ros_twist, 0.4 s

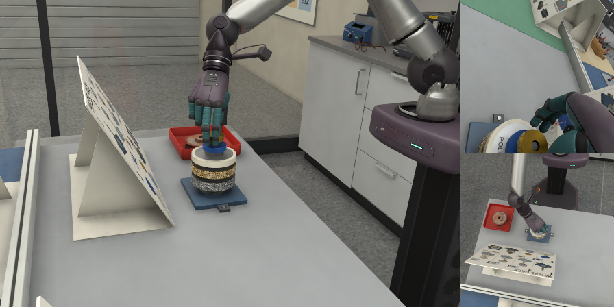R 572 -88 145, 0 -1 -100, 56 83 -1, 48, tips 16 15 124, 24 78 126, 7 79 125, -10 40 66, -22 39 59. Base. Camera 936 792 504, -38 -84 -39, -92 40 5

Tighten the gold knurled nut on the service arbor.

twist: {linear: {x: -0.002, y: -0.001, z: -0.001}, angular: {x: 0.00, y: 0.00, z: 2.05}}
gripper: {position: 0.049}
thumb: {thumb_x: 0.000, thumb_y: 0.000, thumb_z: 0.000}
index: {index_x: 0.000, index_y: 0.000, index_z: 0.000}
middle: {middle_x: 0.000, middle_y: 0.000, middle_z: 0.000}
ring: {ring_x: 0.000, ring_y: 0.000, ring_z: 0.000}
little: {little_x: 0.000, little_y: 0.000, little_z: 0.000}
cmd_vel: {linear: {x: 0.000, y: 0.000}, angular: {z: 0.000}}
